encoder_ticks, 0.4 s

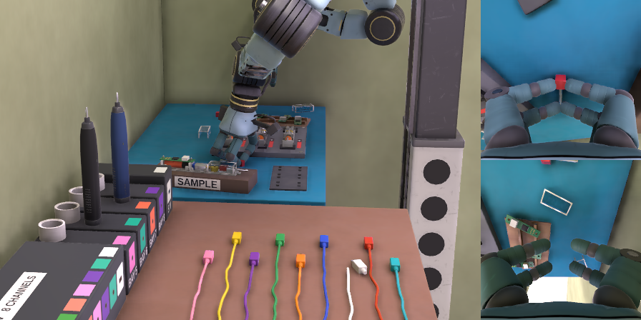R joints -24 3 15 126 9 -103 80, 280 -315 75, 0 0 -100, 0 -100 0, 24, tips 19 -20 109, 19 20 109, -19 19 109, -19 -20 109. L joints 38 44 -93 109 -152 63 148, 329 125 -1, 19 -7 -98, 38 92 1, 8, tips 18 12 109, 19 -13 109, -19 -7 108, -19 6 108. Torso joints 875. Base. Camera 160 1763 526, 9 -95 -30, -100 -9 0
1770,2085,2214,3484,2152,878,2961,24,19,-20,109,19,20,109,-19,19,109,-19,-20,109,2482,2547,991,3291,319,2761,3737,8,18,12,109,19,-13,109,-19,-7,108,-19,6,108,875,0,0,2048

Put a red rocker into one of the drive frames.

1770,2085,2214,3483,2152,879,2960,24,19,-20,109,19,20,109,-19,19,109,-19,-19,109,2505,2543,985,3313,339,2773,3712,0,18,8,106,19,-7,105,-19,-3,105,-19,3,105,875,0,0,2048
